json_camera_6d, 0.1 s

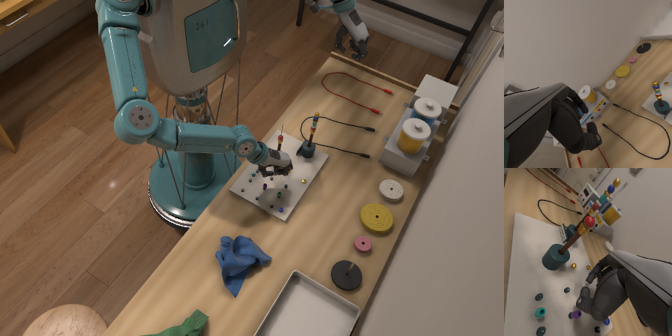R 73 25 1326, 0 63 78, 99 -13 10, 3, tips 19 33 106, 19 58 108, 6 44 64. L 286 -334 1289, -5 59 81, -75 -56 36, 12, tips 17 -28 107, 18 -66 108, 6 -43 74. Base. Camera 1133, 5 -59 -81
{"right": {"position": [0.073, 0.025, 1.326], "rotation": [-0.166, -0.769, 0.618, 0.986, -0.129, 0.104], "gripper": 0.003, "thumb": [0.019, 0.033, 0.106], "index": [0.019, 0.058, 0.108], "middle": [0.006, 0.044, 0.064]}, "left": {"position": [0.286, -0.334, 1.289], "rotation": [-0.659, 0.588, -0.470, -0.750, -0.557, 0.356], "gripper": 0.012, "thumb": [0.017, -0.028, 0.107], "index": [0.018, -0.066, 0.108], "middle": [0.006, -0.043, 0.074]}, "base": [0.000, 0.000, 0.000]}

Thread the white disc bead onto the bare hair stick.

{"right": {"position": [0.076, -0.005, 1.289], "rotation": [-0.132, -0.771, 0.623, 0.991, -0.094, 0.094], "gripper": 0.000, "thumb": [0.018, 0.035, 0.104], "index": [0.019, 0.055, 0.106], "middle": [0.006, 0.044, 0.064]}, "left": {"position": [0.286, -0.334, 1.289], "rotation": [-0.659, 0.588, -0.470, -0.751, -0.557, 0.356], "gripper": 0.012, "thumb": [0.017, -0.027, 0.106], "index": [0.018, -0.066, 0.107], "middle": [0.006, -0.043, 0.075]}, "base": [0.000, 0.000, 0.000]}
